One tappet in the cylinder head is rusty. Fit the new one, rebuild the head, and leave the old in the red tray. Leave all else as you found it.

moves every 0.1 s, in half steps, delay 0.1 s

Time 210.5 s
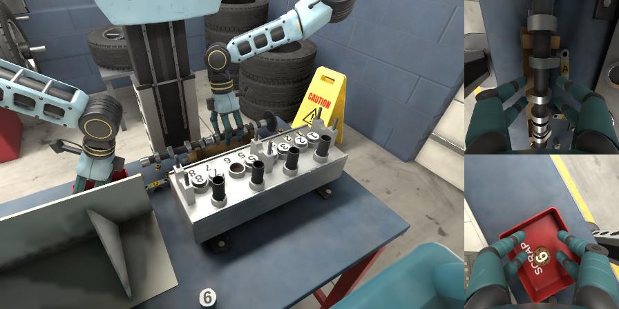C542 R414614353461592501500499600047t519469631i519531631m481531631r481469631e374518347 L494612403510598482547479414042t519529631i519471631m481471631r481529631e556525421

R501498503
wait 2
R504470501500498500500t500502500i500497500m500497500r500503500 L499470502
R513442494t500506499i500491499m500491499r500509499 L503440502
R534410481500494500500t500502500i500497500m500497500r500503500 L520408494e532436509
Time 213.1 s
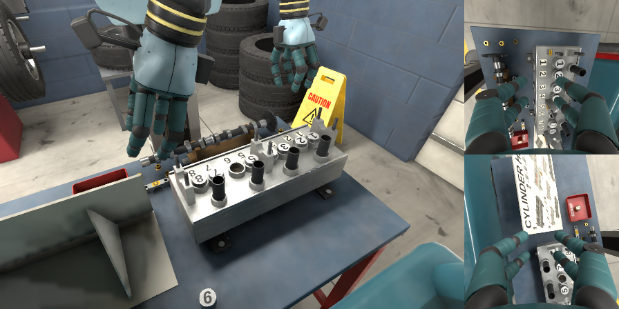C542 R468549320463592489469499595038t519473631i519527631m481527631r481472631e414489341 L532564392510598482547479414042t519529631i519471631m481470631r481529631e575494458

B503500500
B512500501
B524500501
B535500501
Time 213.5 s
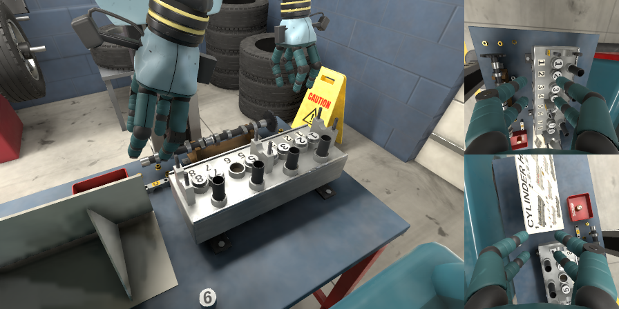C542 R469548318463592488469500595038t519473631i519527631m481527631r481472631e415489339 L533564390511598482547479414042t519529631i519471631m481470631r481529631e576494456

B542501502
B545501502
B542500502
B536500502
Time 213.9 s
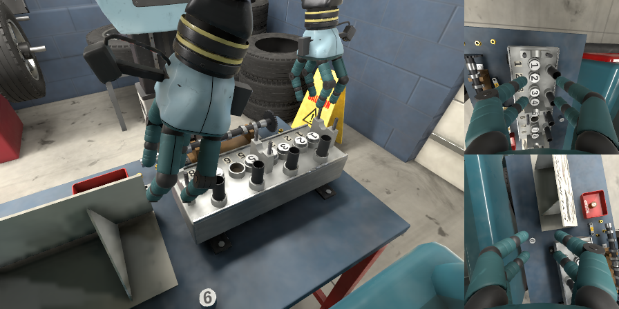C542 R478549303463592488468499595038t519473631i519527631m481527631r481472631e424489325 L542564375510598482547480414042t519529631i519471631m481470631r481529631e584494442

B526500501
B513500500
hold
hold
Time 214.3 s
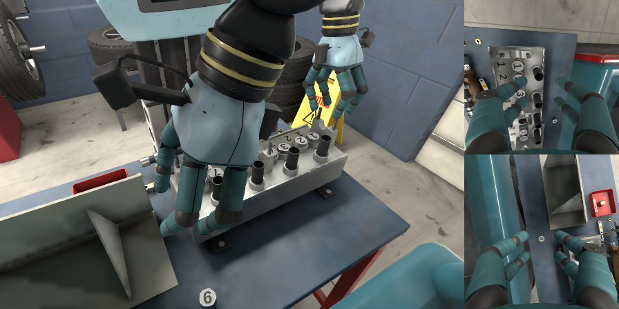C542 R484549292463592488468499595038t519473631i519527631m481527631r481472631e429488314 L547564365510598482548480414042t519529631i519471631m481470631r481529631e589494433

hold
hold
hold
hold
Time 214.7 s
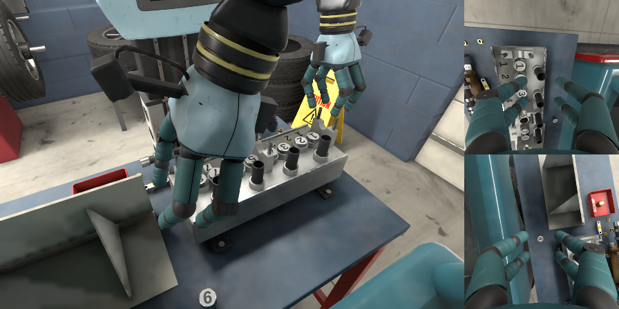C542 R483549294463592488468499595038t519473631i519527631m481527631r481472631e429489315 L547564366510598482548479415042t519529631i519471631m481470631r481529631e589494433

hold
hold
Re506494502
R499500502e511468509
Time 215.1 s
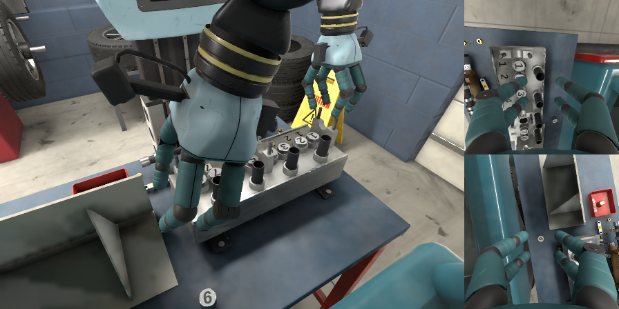C542 R484549293463592488468499595038t519473631i519527631m481527631r481472631e429489314 L547564366510598482548479415042t519529631i519471631m481470631r481529631e589494433

Re519444518
Re525426527
Re530420534
R496496502e535422541
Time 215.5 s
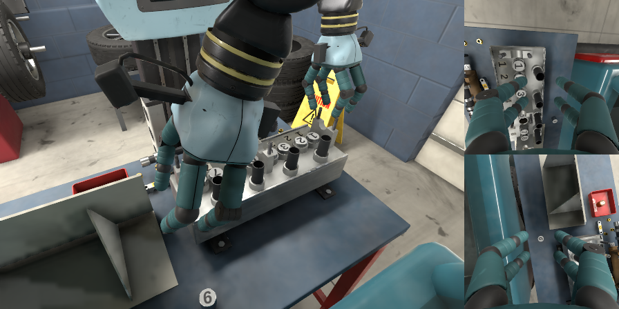C542 R484549293463592488468499595038t519473631i519527631m481527631r481472631e431481317 L547564366510598482548479415042t519529631i519471631m481470631r481529631e589494433

Re541426547
Re540440544
hold
hold
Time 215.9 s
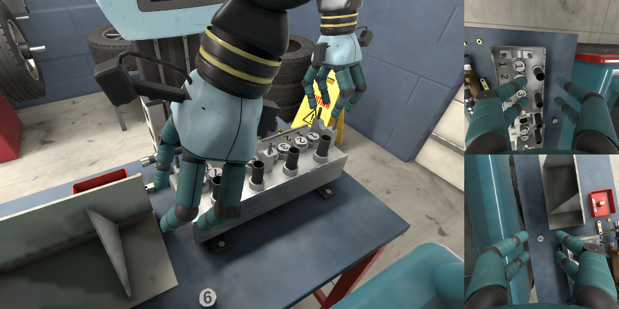C542 R484549294463592488468499595038t519473631i519527631m481527631r481472631e437469324 L547564366511598482548479415042t519529631i519471631m481470631r481529631e589494433

hold
hold
hold
hold
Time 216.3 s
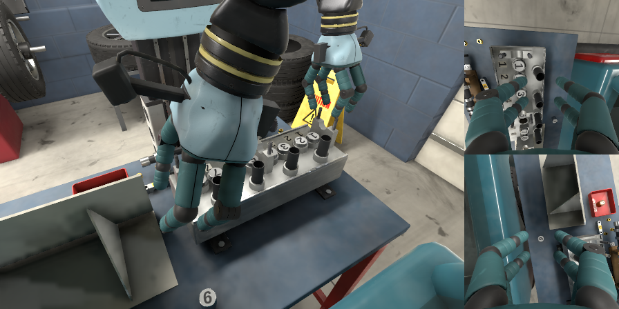C542 R484549293463592488468499595038t519473631i519527631m481527631r481472631e439467325 L547564366510598482548479415042t519529631i519471631m481470631r481529631e589494433

R496526502e502522487
R494556501e497548472
R494594501e495578461
R493622500e494604455
R493642500e495624458
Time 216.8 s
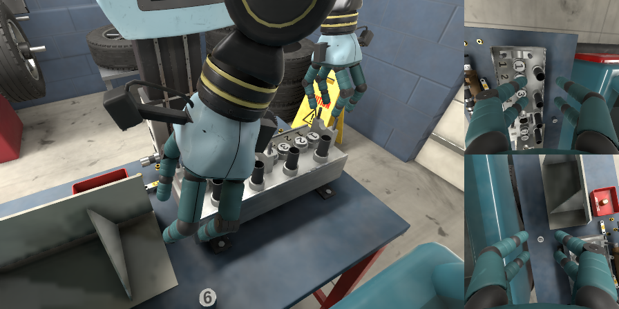C542 R484556294463592488468499595038t519473631i519527631m481527631r481472631e438473322 L547564366510598482548479415042t519529631i519471631m481470631r481529631e589494433

R493652500498500499500e502630468
R492656502e506630480
R493656503
R492646504497500498500
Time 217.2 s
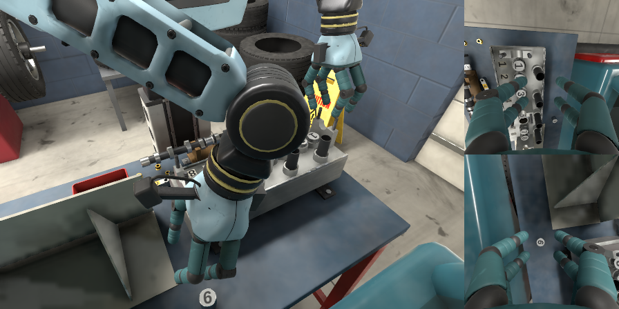C542 R483580293462592489468499595038t519473631i519527631m481527631r481472631e438493316 L547564366510598482548479415042t519529631i519471631m481470631r481529631e589494433

R495630504e519600511
R496600502e511582512
R496572502
R496544502
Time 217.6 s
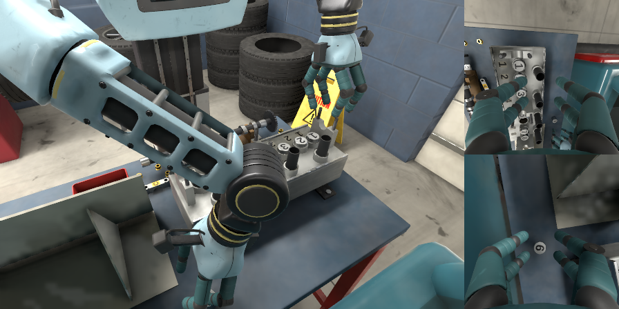C542 R482602293462592488469499595038t519473631i519527631m481527631r481473631e441509317 L547564366510598482548479415042t519529631i519471631m481470631r481529631e589494433

R496526502
hold
hold
hold
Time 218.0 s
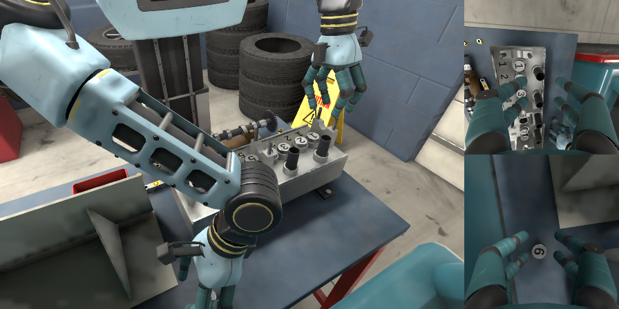C542 R482608293463592488469500595038t519473631i519527631m481527631r481472631e442514318 L547564366510598482548479415042t519529631i519471631m481470631r481529631e589494433

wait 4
R499500502
R498502499i500499500m500499500r500501500
R499508497t500503500i500494499m500494499r500506499
R499516494t500502500i500498500m500498500r500502500
R499522494t500504500i500494499m500493499r500506499
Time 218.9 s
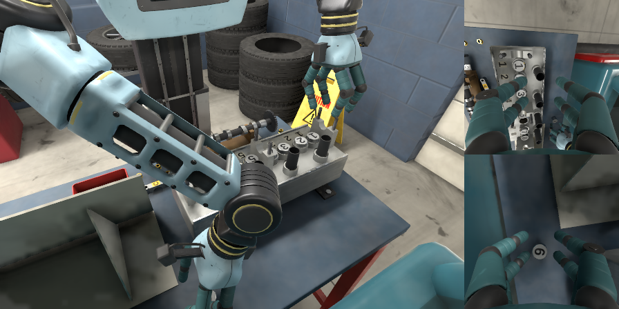C542 R482609293463592487468500595037t519473631i519526631m481526631r481474631e442514319 L547564366510598482548479415042t519529631i519471631m481470631r481529631e589494433

R498526496t500501500i500501500m500501500r500499500
R497526501r500499500
R497520501t500499500
R497514501
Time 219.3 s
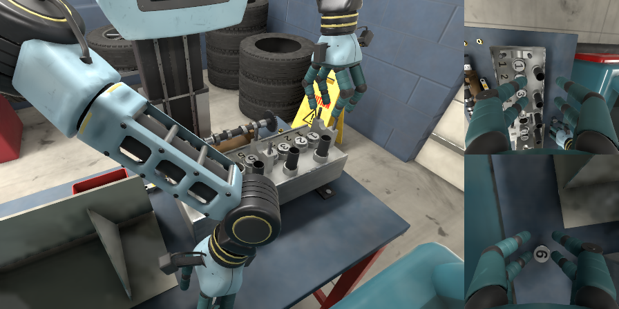C542 R482613292463592487468500595031t519476631i519524631m481524631r481476631e444517320 L547564366510598482548479415042t519529631i519471631m481470631r481529631e589494433

R499508502
hold
hold
hold
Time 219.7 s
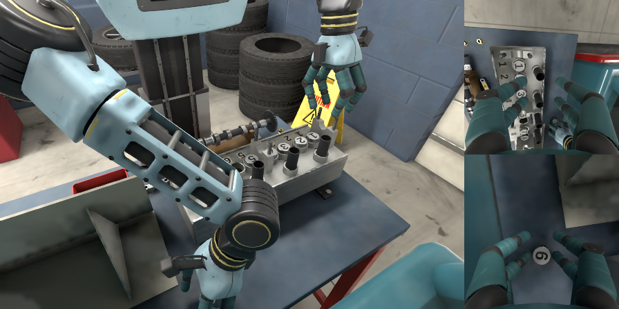C542 R482615292463592487468500595033t519475631i519525631m481525631r481475631e444519321 L547564366510598482548479415042t519529631i519471631m481470631r481529631e589494433

hold
hold
R494498501
hold
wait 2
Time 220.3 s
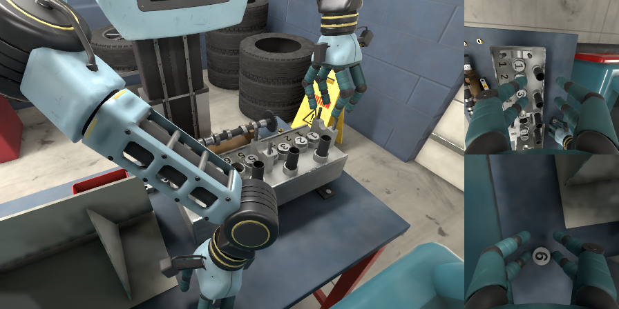C542 R482615292463592487468500595033t519475631i519525631m481525631r481475631e444519321 L547564366510598482548479415042t519529631i519471631m481470631r481529631e589494433

hold
Rt500504500i500496500m500496500r500504500
hold
Rt500504500i500496500m500496500r500504500
Rt500500501i500499500m500499500r500501500
Rt500503499i500496499m500495499r500505499
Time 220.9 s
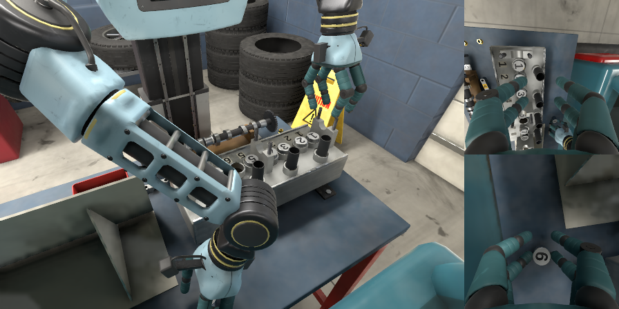C542 R482615292463592487468500595027t519479631i519522631m481522631r481478631e444519320 L547564366510598482548479415042t519529631i519471631m481470631r481529631e589494433

Rt500506498i500490497m500489497r500511497
Rt500510497i500485495m500484495r500516495
hold
Rt500504498i500493497
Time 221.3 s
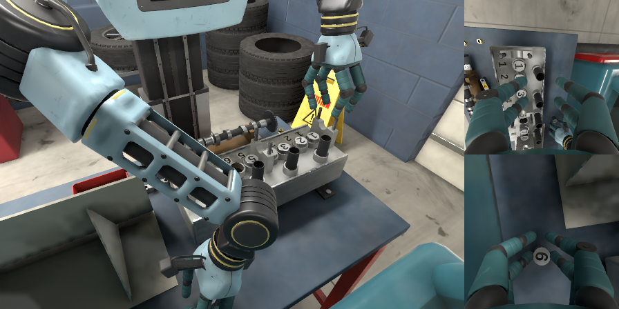C542 R482615292463592487468500595008t519486629i519511628m481520631r481480631e444519320 L547564366510598482548479415042t519529631i519471631m481470631r481529631e589494433

Rt500494502i500510504m500498500r500502500
Rt500493503
Rm500497500r500503500
Rr500504500
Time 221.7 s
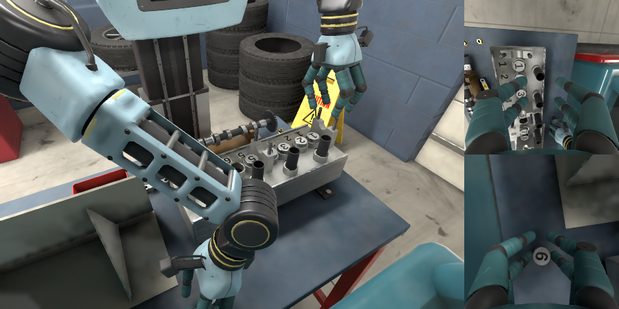C542 R482615292463592487468500595014t519484630i519514629m481521631r481479631e444519320 L547564366510598482548479415042t519529631i519471631m481470631r481529631e589494433

Rm500495500r500505500
hold
R497498501r500506499
R497496501m500494498
R497492501
R497486501m500493498r500507498
R497480501
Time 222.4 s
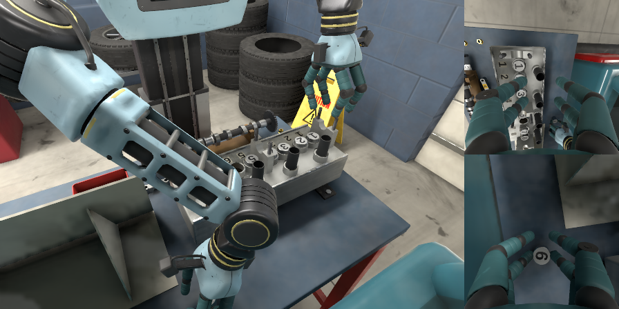C542 R482614292463592487468500595021t519482631i519518631m481521632r481479632e444518320 L547564366510598482548479415042t519529631i519471631m481470631r481529631e589494433

R496476502m500493498r500508497
R496476502m500492498
R496472502r500508497
R497460501m500491497r500509497
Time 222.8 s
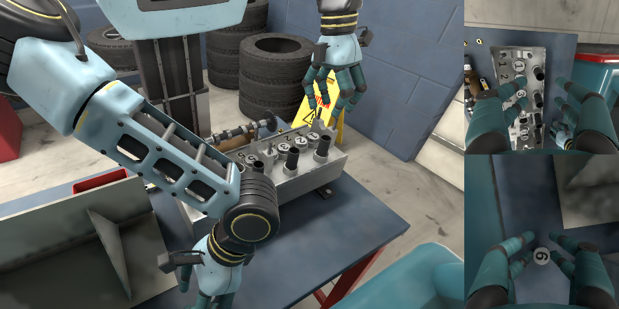C542 R482611292463592487468501595021t519482631i519518631m481521632r481479632e443516319 L547564366510598482548479415042t519529631i519471631m481470631r481529631e589494433

R499440502
R499414502
R497388501m500490497r500510497
R497366501
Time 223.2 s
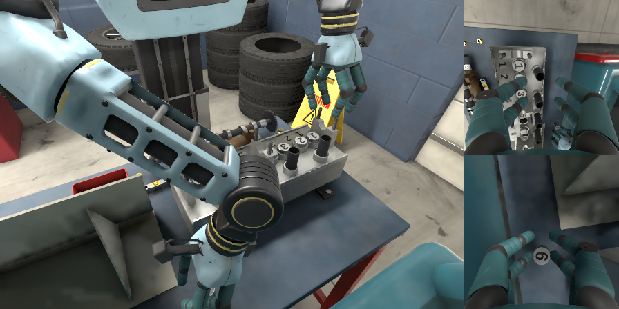C542 R482602292463592487468501595021t519482631i519519631m481521632r481479632e440510317 L547564366510598482548479415042t519529631i519471631m481470631r481529631e589494433

R497350501502502501500m500489496
R497342501r500511496
R499342502
R496346502m500489496r500512496e478424504
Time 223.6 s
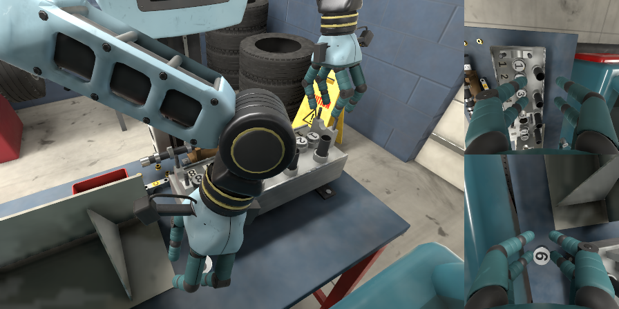C542 R482580292464592487469501595021t519482631i519519631m481520631r481479632e434497315 L547564366510598482548479415042t519529631i519471631m481470631r481529631e589494433

R496360502m500488496e484430509
R496380502r500512496
R499412502m500487496
R499448502r500513496
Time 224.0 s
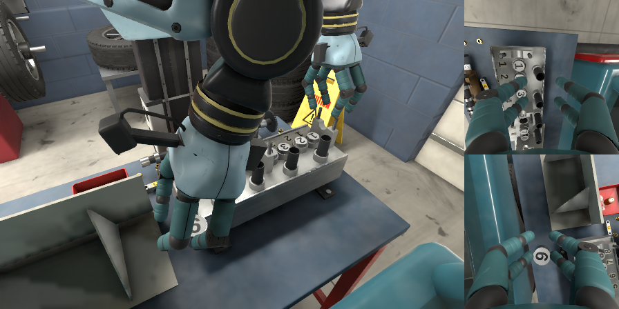C542 R482557292464592487469501595021t519482631i519519631m481520631r481480631e430485315 L547564366510598482548479415042t519529631i519471631m481470631r481529631e589494433

hold
Rm500486496
Rr500514496
hold
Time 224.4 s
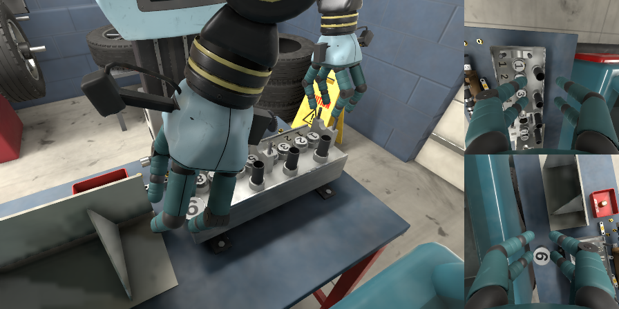C542 R482550292463592488469500595021t519482631i519519631m481520631r481480631e429482316 L547564366510598482548479415042t519529631i519471631m481470631r481529631e589494433

hold
Rm500485495r500515495 B499500500
B498500500
B496500500
Rm500484495r500516495 B494500500
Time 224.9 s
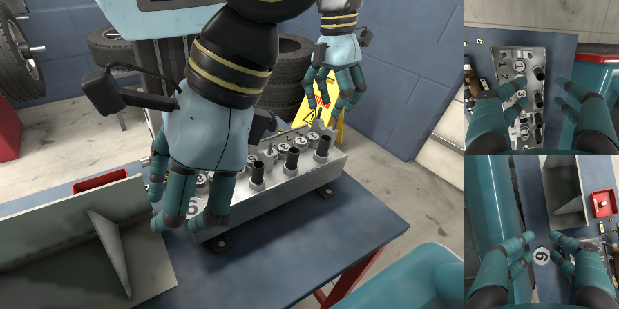C542 R482550292463592488469500595021t519482631i519519631m481520631r481480632e429482316 L547564366510598482548479415042t519529631i519471631m481470631r481529631e589494433

B493500500
Rr500516494 B492500500
Rm500483494 B491500500
Rr500517494 B490500500
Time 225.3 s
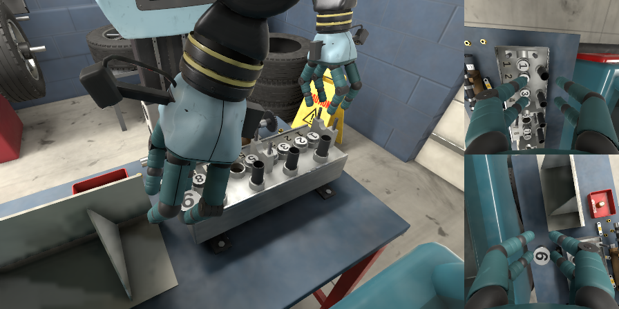C542 R480550295463592488469500595021t519482631i519519631m481520632r481480632e428482319 L545564369510598482548479415042t519529631i519471631m481470631r481529631e588494436

B490500500
B489500500
Rm500482494 B490500501
Rr500518493 B490500501
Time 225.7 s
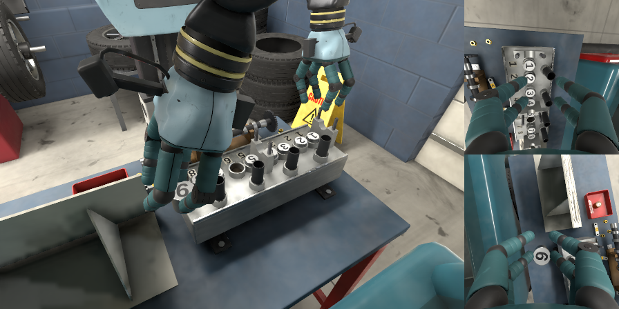C542 R478550299463592488469500595021t519482631i519519631m481520632r481480631e426482323 L543564373510598482548479415042t519529631i519471631m481470631r481529631e586494440

B491500500
Rm500481493 B492500500
B493500500
Rr500519493 B494500500
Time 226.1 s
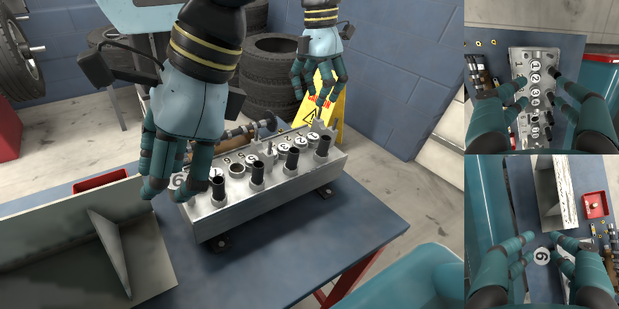C542 R477550302463592488469500595021t519482631i519519631m481520632r481480631e424482326 L542564376510598482548479415042t519529631i519471631m481470631r481529631e584494443

B496500500
Rm500480493 B498500500
Rm500480492
B499500500
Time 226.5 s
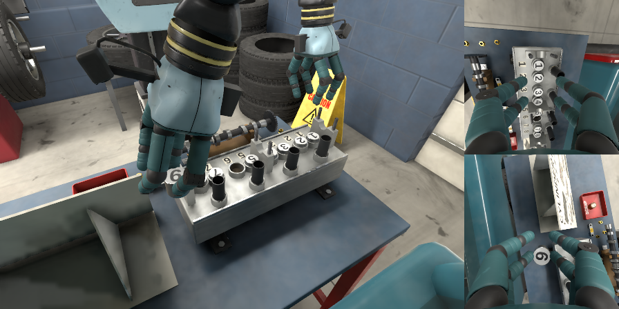C542 R476550304463592488469500595021t519482631i519519631m481520632r481480631e423482328 L541564378511598482548479415042t519529631i519471631m481470631r481529631e583494445

Rr500520492 B497500500
Rm500479492 B496500500
B495500500
B494501500
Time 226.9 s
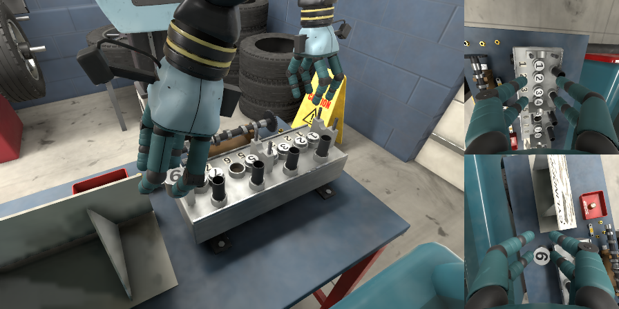C542 R475550305463592488469500595021t519482631i519519631m481520631r481480631e423482329 L540564378510598482548479415042t519529631i519471631m481470631r481529631e582494446

Rr500521492 B492501500
Rm500478491 B491500500
B490500500
B490500500
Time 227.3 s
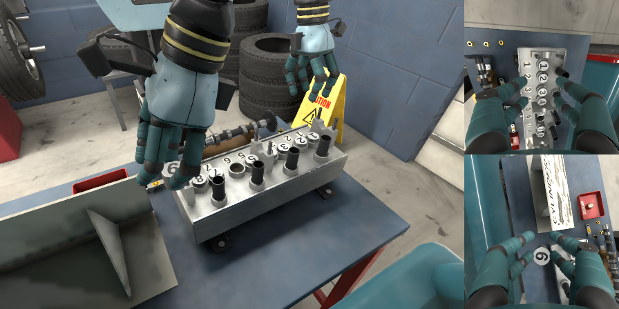C542 R474550308463592488469500595021t519482631i519519631m481520631r481480631e422482332 L539564381510598482548479415042t519529631i519471631m481470631r481529631e581494449

Rr500522491 B490500500
B490500501
Rm500477491 B489500501
Rm500477490 B490500500
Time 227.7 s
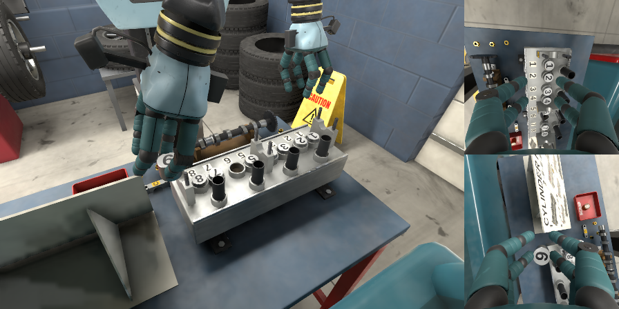C542 R472550311463592488469500595021t519482631i519519631m481520631r481480631e420482335 L537564385511598482548479415042t519529631i519471631m481470631r481529631e579494453

Rr500523491 B490500500
B491500500
Rm500477490 B492500500
B493500500
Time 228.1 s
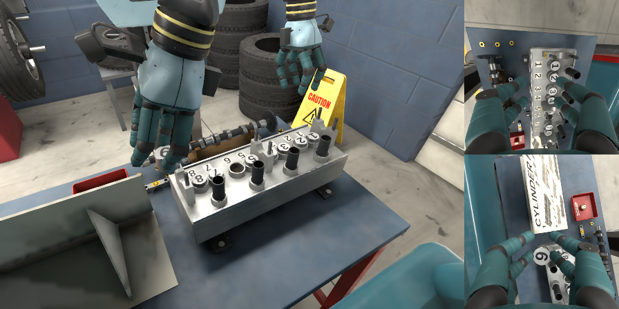C542 R470550315463592488469500595021t519482631i519519631m481520631r481480631e418482339 L535564389511598482548479415042t519529631i519471631m481470631r481529631e577494456

Rm500476490r500524490 B494500500
B495500500
B496500500
hold
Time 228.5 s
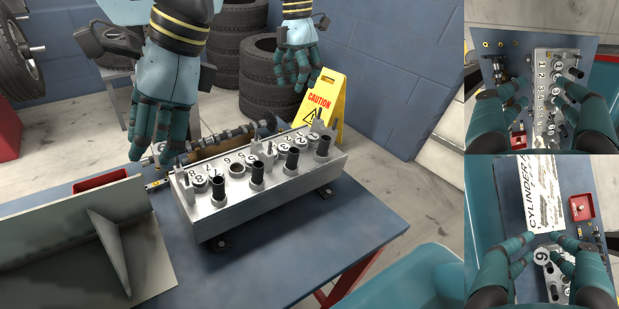C542 R469550318463592488469500595021t519482631i519519631m481520631r481480631e417482341 L534564392511598482548479415042t519529631i519471631m481470631r481529631e576494459

hold
Rm500475489r500525490
B499500500
Rr500525489
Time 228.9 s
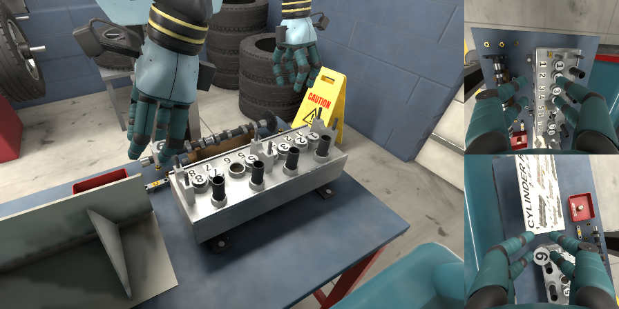C542 R469550318463592488469500595021t519482631i519519631m481520631r481480631e416482342 L534564392511598482548479415042t519529631i519471631m481470631r481529631e575494459

hold
hold
Rm500474489r500526489
hold
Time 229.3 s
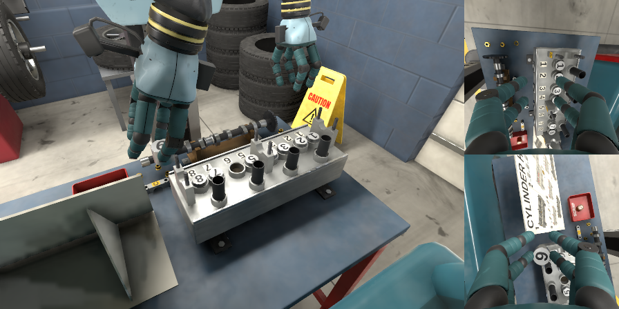C542 R468550318463592488469500595021t519482631i519519631m481520631r481480631e416482342 L533564392511598482548479415042t519529631i519471631m481470631r481529631e575494459

Rm500474488
hold
Rr500527488
hold
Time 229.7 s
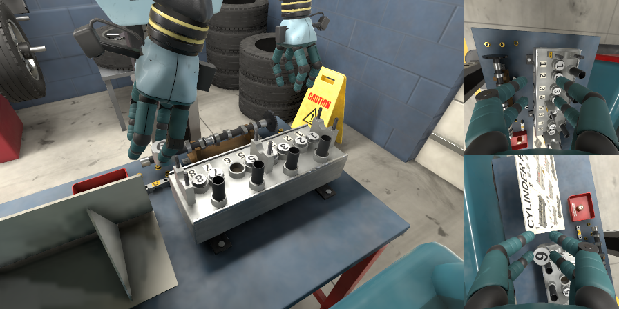C542 R469550318463592488469500595021t519482631i519519631m481520631r481480631e416482342 L533564392511598482548479415042t519529631i519471631m481470631r481529631e575494459

Rm500473488
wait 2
R513508521500506500500 L488506504
R528520541500512500500r500528487 L476520508
R547540563500518500500 L458556513
R560556576500524500500m500472487 L440592517500502500500
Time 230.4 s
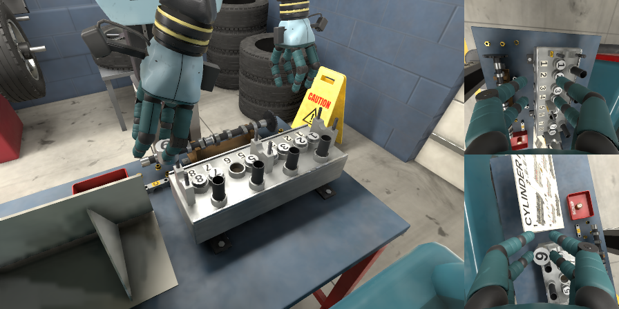C542 R470552321462592489471500596021t519482631i519519631m481520631r481480631e418483342 L532565393511598482548479415042t519529631i519471631m481470631r481529631e575494458

R571570589500528500500 L413608526
R575576596500532500500 L387608532
R576580599501532498500r500529487 L366596538499502502500e457566370
R574580598499530497500 L357586541e441576366
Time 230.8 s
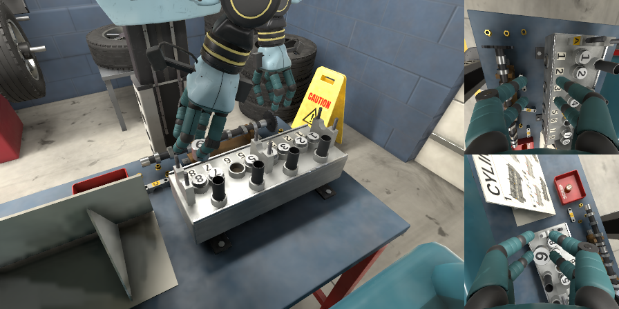C542 R481562334460592494486500599021t519482631i519519631m481520631r481480631e430489345 L520581396511598483547479414042t519529631i519471631m481470631r481529631e574501445

R563582586499526497500r500529486 L366580538
R550580570499522497500m500471487 L384578533
R532568546 L419568523
R517554526499508497500r500530486 L452558514
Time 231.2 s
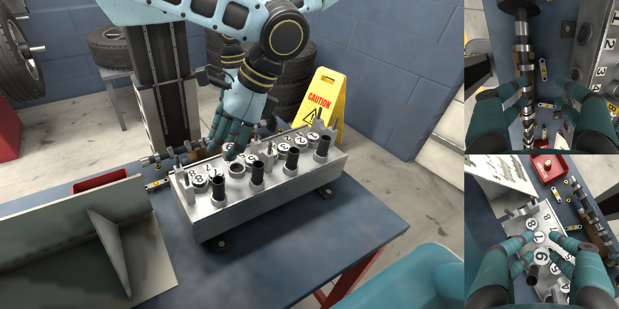C542 R493575348460592500501500600021t519482631i519519631m481520631r481480631e442499351 L499595402511598483547479414042t519529631i519471631m481470631r481529631e563514425

R507536512m500471486 L478540507499502502500
R501524506 L491526503
hold
Rm500470486
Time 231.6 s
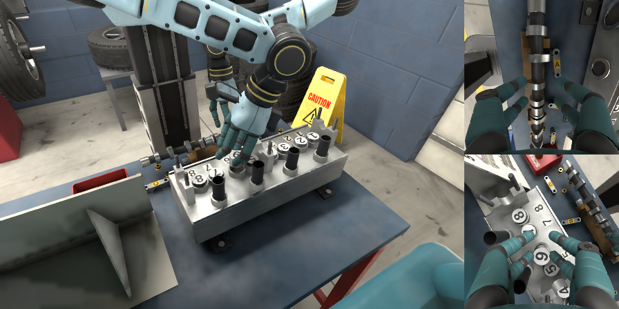C542 R495583351461592502505500600021t519482631i519519631m481520631r481480631e446504353 L494603403510598482546479414042t519529631i519471631m481470631r481529631e558521421

Rr500530485 L499502502
L499500502
Rr500531485
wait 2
R497502501m500469485
R498504499
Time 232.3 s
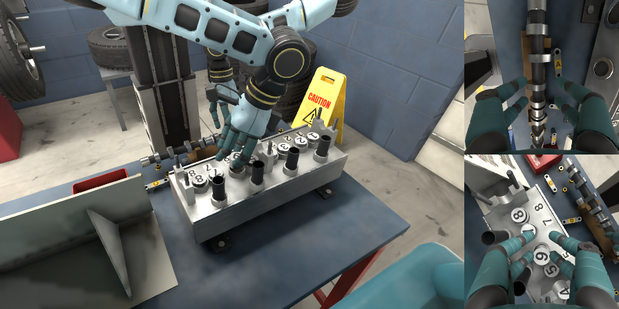C542 R495584351461592501505500600021t519482631i519519631m481520631r481480631e445504353 L494604403510598482546479414042t519529631i519471631m481470631r481529631e558521421

R498506499r500531484
R499506502r500532484
R499506502
R499508502
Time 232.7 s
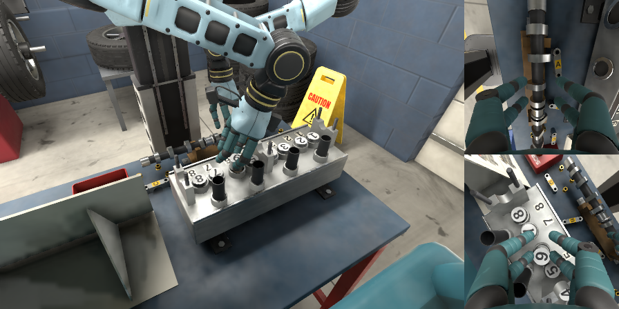C542 R495584351461592502505500600021t519482631i519519631m481520631r481480631e446505353 L494604403510598482546479414042t519529631i519471631m481470631r481529631e558521421

R497508501
R497510501m500468484
R497512501
R497514501
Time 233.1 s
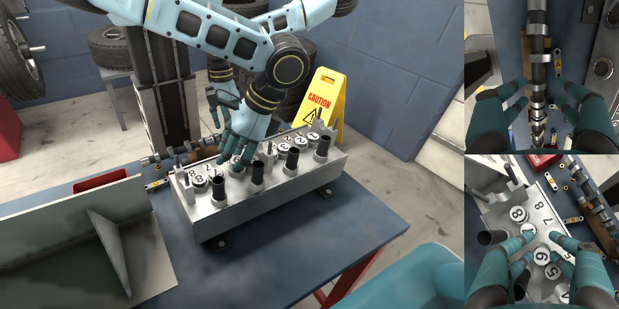C542 R495586351461592502505500600021t519482631i519519631m481520631r481481631e446505354 L494604403510598482546479414042t519529631i519471631m481470631r481529631e558521421

R497514501r500533483
R497514501
R497512501
Rm500467484
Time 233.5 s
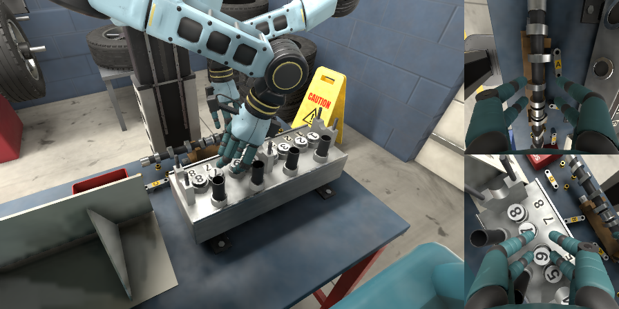C542 R495588351461592502505500600021t519482631i519519631m481520631r481481631e446507354 L494604403510598482546479414042t519529631i519471631m481470631r481529631e558521421

hold
R497502501m500467483
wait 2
Rt500490500i500510500m500476487r500525487
Rm500477488r500523487
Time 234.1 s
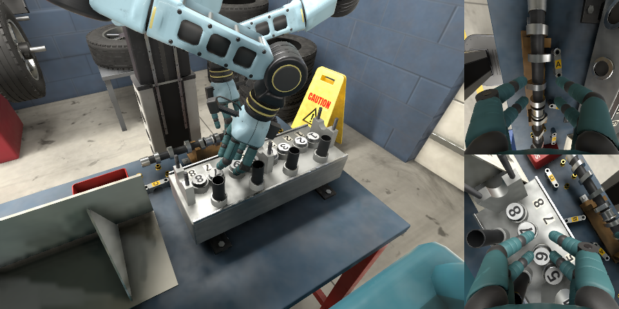C542 R495589351461592502505500600021t519482631i519519631m481520631r481480631e447508354 L494604403510598482546479414042t519529631i519471631m481470631r481529631e558521421

Ri500508500m500479489r500522488
Rm500480490r500520489
Rm500481491r500519490
Rm500482492r500517491
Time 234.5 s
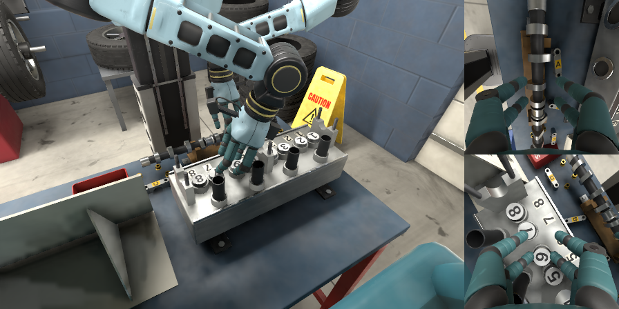C542 R495590351461592502505500600040t519472631i519528631m481520630r481481630e447508354 L494604403510598482546479414042t519529631i519471631m481470631r481529631e558521421

Rm500483493r500516493
Rm500485494r500514494
Rm500486494r500513495
Rm500487495r500512496
Rm500489496r500510497
Rm500490497r500509497
Rm500491497r500507498
